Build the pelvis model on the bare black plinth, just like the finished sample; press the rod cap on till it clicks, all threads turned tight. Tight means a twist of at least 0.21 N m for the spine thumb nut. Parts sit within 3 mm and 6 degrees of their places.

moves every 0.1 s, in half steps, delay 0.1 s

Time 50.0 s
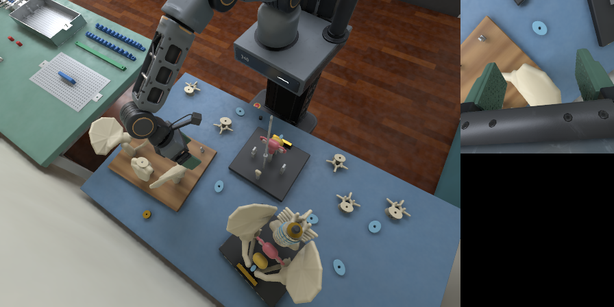C566 R457661319544590491535474410086e484575380

R413524508498584475500
R412530505500586473500
R411538504498584472500
R411542504498584472500
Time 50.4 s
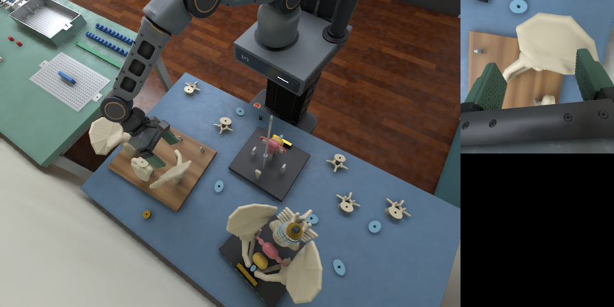C566 R438666321544580460468473409086e473583387

R412546502497584470500
R411550501497584470500
R415550502495578472500
R424544505496570475500
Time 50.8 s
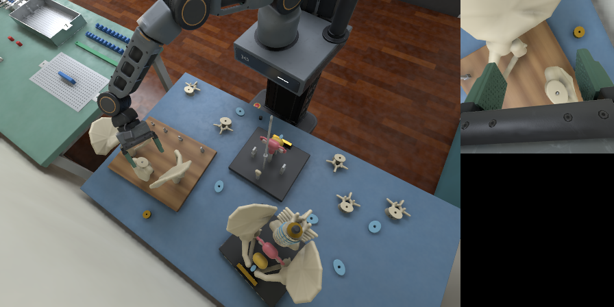C566 R418675321528571435415486448086e465595392

R441534504496554480500
R460522502496536489500
R482512500498518496500
hold
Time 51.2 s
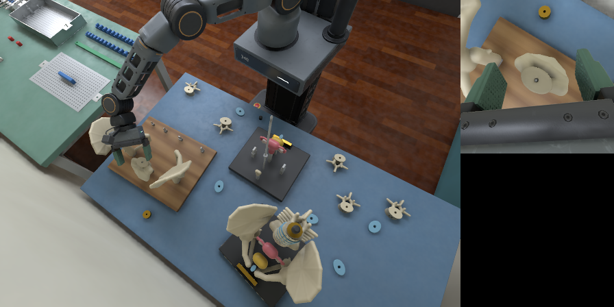C566 R405683323510566425401500487086e462603395

R501500499500500500500
hold
R500504500
R500526500500500500500
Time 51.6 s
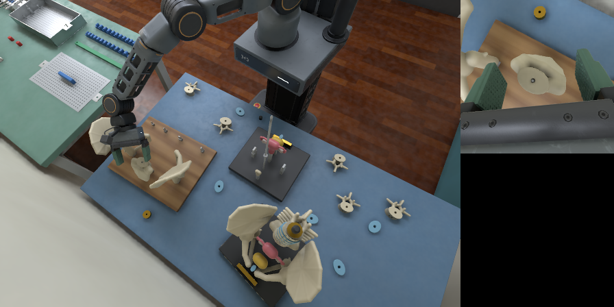C566 R404683322508565425401501490086e462603395

R501548499500500497500
R500552497
R499542499
R500522500
